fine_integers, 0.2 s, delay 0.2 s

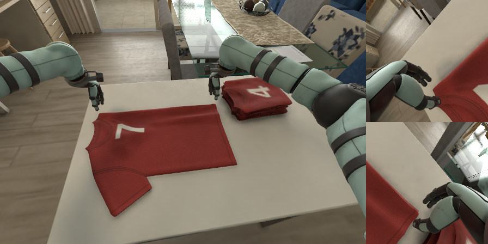R 664 -213 74, -33 -1 -95, 95 2 -33, 36, tips 13 15 104, 17 64 105, 3 64 105. L 656 220 72, -33 -1 -95, -95 -2 33, 35, tips 13 -16 105, 18 -63 105, 3 -63 105. Base. Head -8 38. Camera 193 -12 504, 63 -11 -77, -14 -99 3
66415,-21288,7395,-20205,-20673,3492,3638,1282,1501,10419,1745,6383,10516,325,6414,10516,65602,22019,7240,20618,-20185,-3383,3470,1257,-1598,10462,1808,-6329,10532,312,-6328,10528,0,0,0,-1392,6649

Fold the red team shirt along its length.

61026,-21166,7380,-20767,-21138,2559,4574,1287,975,10405,1741,6798,10502,330,6831,10504,60166,21924,7317,21187,-20729,-2470,4488,1262,-1068,10451,1805,-6768,10522,316,-6769,10520,14,-14,3,-1398,6654
